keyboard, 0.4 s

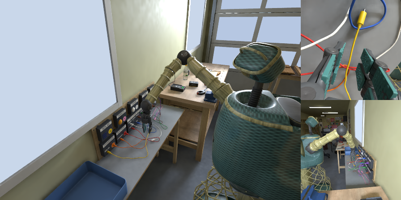R -43 861 1072, 1 100 0, 96 -1 -28, 32. Base. Camera 942, -1 48 88, 100 2 0

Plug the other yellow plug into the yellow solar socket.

> d1 f15 w3 x12
